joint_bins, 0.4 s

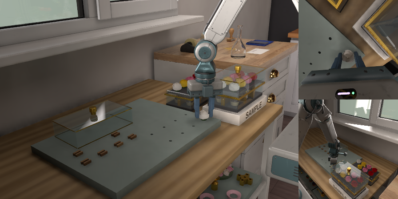R joints 6 26 18 128 -16 28 68, 442 62 47, 0 0 -100, -70 -72 -1, 38. Torso joints 426. Base. Camera -43 949 480, 59 -72 -35, -78 -62 -4

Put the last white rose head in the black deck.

139 106 139 122 144 155 113 76 128 128 128 128
